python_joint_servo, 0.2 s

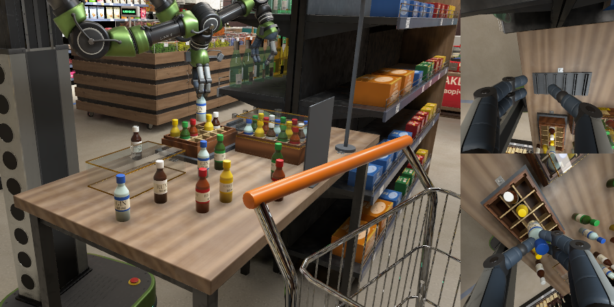R joints -46 23 84 31 -106 97, 420 176 1030, 13 -12 -98, 74 -65 18, 4, tips 0 -10 144, 12 11 146, -12 12 146. L joints 48 30 85 29 -101 121, 483 618 1100, -15 5 -99, 93 -34 -16, 32, tips 0 26 145, 12 -24 147, -12 -24 147. Torso joints 788. Base. Camera 1004 -1033 1283, -35 88 -32, 93 37 3
right.servo_j([-0.805, 0.400, 1.467, 0.543, -1.846, 1.685])
right.gripper.move(0.004)
right.move_thumb(0.000, -0.010, 0.144)
right.move_index(0.012, 0.011, 0.146)
right.move_middle(-0.012, 0.012, 0.146)
left.servo_j([0.835, 0.527, 1.477, 0.507, -1.758, 2.113])
left.gripper.move(0.032)
left.move_thumb(0.000, 0.026, 0.145)
left.move_index(0.012, -0.024, 0.147)
left.move_middle(-0.012, -0.024, 0.147)
torso.move(0.788)
base.move(0.000, 0.000, 0.000)

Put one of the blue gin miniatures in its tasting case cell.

right.servo_j([-0.807, 0.389, 1.424, 0.538, -1.794, 1.646])
right.gripper.move(0.000)
right.move_thumb(0.000, 0.004, 0.137)
right.move_index(0.012, -0.002, 0.140)
right.move_middle(-0.012, -0.003, 0.139)
left.servo_j([0.835, 0.527, 1.478, 0.507, -1.759, 2.114])
left.gripper.move(0.033)
left.move_index(0.012, -0.025, 0.147)
